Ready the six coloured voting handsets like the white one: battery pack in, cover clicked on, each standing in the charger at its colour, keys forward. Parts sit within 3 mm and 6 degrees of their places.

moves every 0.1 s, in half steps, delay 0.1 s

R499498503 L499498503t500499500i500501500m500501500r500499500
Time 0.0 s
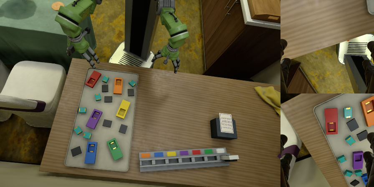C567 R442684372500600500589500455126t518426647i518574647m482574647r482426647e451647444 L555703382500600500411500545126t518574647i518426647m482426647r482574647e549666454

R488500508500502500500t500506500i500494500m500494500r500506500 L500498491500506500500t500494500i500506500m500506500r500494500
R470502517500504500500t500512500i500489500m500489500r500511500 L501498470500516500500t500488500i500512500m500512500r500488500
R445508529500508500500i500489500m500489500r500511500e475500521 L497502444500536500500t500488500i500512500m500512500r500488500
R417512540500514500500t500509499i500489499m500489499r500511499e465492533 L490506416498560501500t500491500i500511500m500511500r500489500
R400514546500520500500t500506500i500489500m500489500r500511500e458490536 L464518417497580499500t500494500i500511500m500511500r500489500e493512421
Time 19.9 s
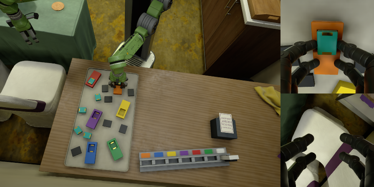C567 R366695407500600500549500413042t518471647i518529647m482529647r482471647e416648463 L486735360500600499600500497030t519522646i518477646m482479646r482520646e525675427

L501500502t500499500i500502500m500501500r500499500
L501498502t500501500i500499500m500498501r500502501
Lt500502500i500498500m500496501r500503501
Lt500503500i500497500m500496500r500504500
L504496503t500503500i500497500m500496500r500504500
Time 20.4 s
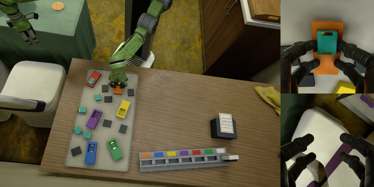C567 R366695406500600500549500413042t518471647i518529647m482529647r482471647e416648463 L486735360500600500600500497032t519523646i518476646m482479646r482521646e525675427

L502492504
L496474502500498500500t500507500i500493500m500492500r500509500
L483458497500496500500t500508500i500493500m500491500r500509500
L442466486500490500500i500495500
L406488477500484500500
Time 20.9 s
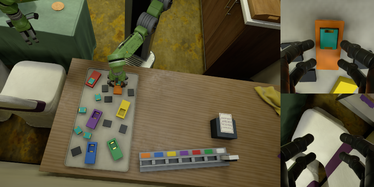C567 R366695407500600500549500413042t518471647i518529647m482529647r482471647e416648463 L483729359500600499600500500047t519531647i518468646m482470646r482530646e522671425

L407504478500484500500i500499500r500502500
L433510486500490500500
Re498496496 L466506494499496503500e476494483
L491500500
hold
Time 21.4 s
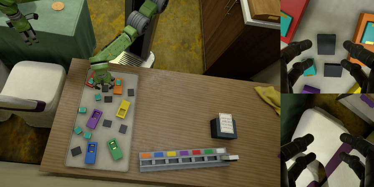C567 R365696406500600500549500413042t518471647i518529647m482529647r482471647e417648464 L465731355500600500600500509050t519533647i518467646m482467646r482533646e512665418

hold
L503520501500498500500
L502538499t500497500i500503500m500502500r500498500
L502544499i500504500m500504500r500496500
L503538501t500493499i500510499m500510499r500491499
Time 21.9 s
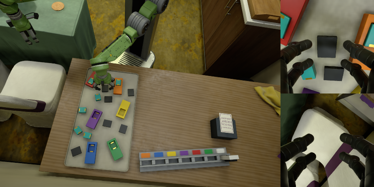C567 R366695407500600500549500413042t518471647i518529647m482529647r482471647e417648463 L465735355500600500600500509048t519532647i518468646m482468646r482532646e511667417

L504524503t500496500i500504500m500504500r500496500
L504508503t500495500i500504500m500504500r500496500
L504502503t500499500i500502500m500502500
Lt500495499i500508498m500508498r500492498
Lt500492498i500513496m500513496r500488497
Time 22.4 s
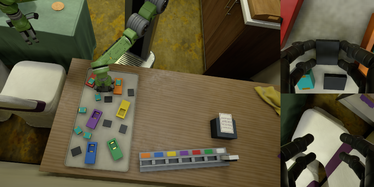C567 R366695407500600500549500413042t518471647i518529647m482529647r482471647e417648463 L466740355499600500600501509038t519527646i518473646m482473646r482527646e511668417

hold
Li500511497m500511497
L501502502500500500500r500488497
hold
hold
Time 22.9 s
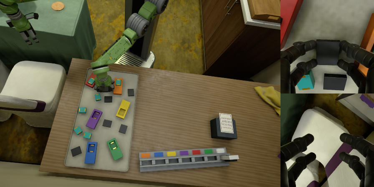C567 R366695407500600500549500413042t518471647i518529647m482529647r482471647e417648463 L466740355500600500600500509035t519527646i518476646m482475646r482526646e511667417

L503482501500502500500
L498460505500508500500
L477444522499526503500
L456446542501544502500
L435466558500558500500
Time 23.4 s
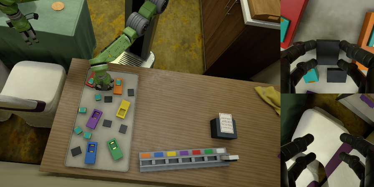C567 R366695406500600500549500413042t518471647i518529647m482529647r482471647e417648464 L462732357499600500600501496035t519526646i518475646m482475646r482526646e510666420

L425492565500558500500
L437508558502544499500
L458508538502526499500
L480504519500512500500
hold
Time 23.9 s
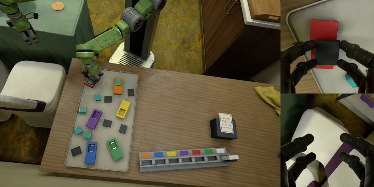C567 R365696407500600500549500413042t518471647i518529647m482529647r482471647e417648463 L447731370500600500591500459035t519526646i518475646m482475646r482526646e503665424

hold
L505498502501500502500
hold
L503498501
hold
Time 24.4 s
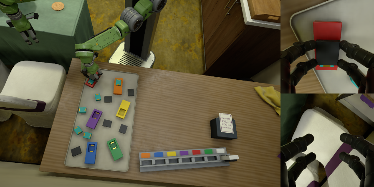C567 R366695407500600500549500413042t518471647i518529647m482529647r482471647e417648463 L446731371500600500591500458035t519526646i518475646m482475646r482526646e503665424

hold
L496500487
L490504474498498501500
L487512473
L491522482
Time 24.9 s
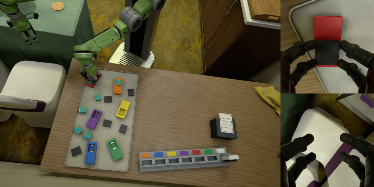C567 R366695407500600500549500413042t518471647i518529647m482529647r482471647e417648463 L445732367500600500591500459035t519526646i518475646m482475646r482526646e500662420

L497520490498500501500
L502514499
L504508503
hold
L504496503
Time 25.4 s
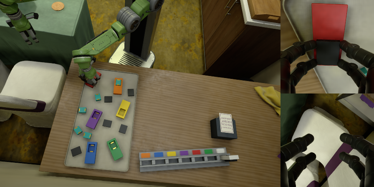C567 R366695407500600499549500413042t518471647i518529647m482529647r482471647e417648463 L443735365499600499591500459035t519526646i518475645m482475646r482526646e499661419

L504486503
L504486503
hold
hold
hold
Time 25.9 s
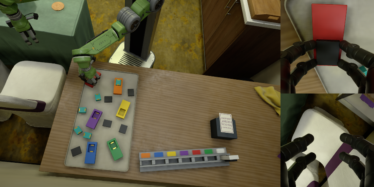C567 R366695406500600500549500413042t518471647i518529647m482529647r482471647e417648464 L443734365500600499591500459035t519526646i518475646m482475646r482526646e499662420

hold
hold
L503496501
hold
hold
hold
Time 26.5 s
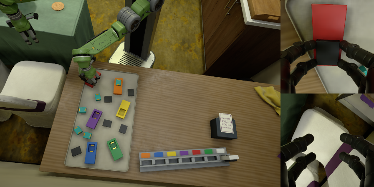C567 R366695406500600500549500413042t518471647i518529647m482529647r482471647e417648464 L443733365499600499591500459035t519526646i518475646m482475646r482526646e499661419

L504502503t500496499i500505499m500505499r500494499
L503506501t500499500i500501500m500501500r500499500
L503506501t500501500i500499500m500499500r500501500
Lt500502500i500499500m500498500r500502500
Lt500502500i500498500m500498500r500502500
Lt500503500i500497500m500497500r500503500
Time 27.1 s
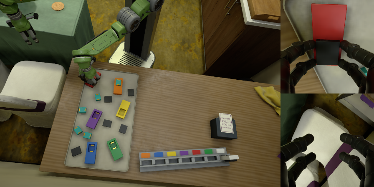C567 R366695406500600500549500413042t518471647i518529647m482529647r482471647e417648464 L443735365499600499591500459040t519529646i518473646m482473646r482528646e499661419

L504496503
L505490502i500497500m500497500
L507476501500502500500t500503500i500495500m500496500r500504500
L515464499500506500500t500503500m500496500
L547464492500520500500
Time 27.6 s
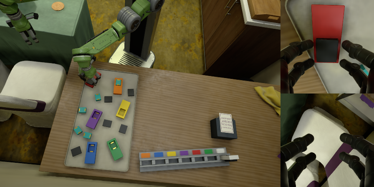C567 R366695406500600500549500413042t518471647i518529647m482529647r482471647e417648463 L444730365499600499590500457049t519532646i518468646m482468646r482532646e500661420

L583474484500534500500
L608488476501546497500
L617496474501556497500
L617500474501562497500
L617500474501564497500
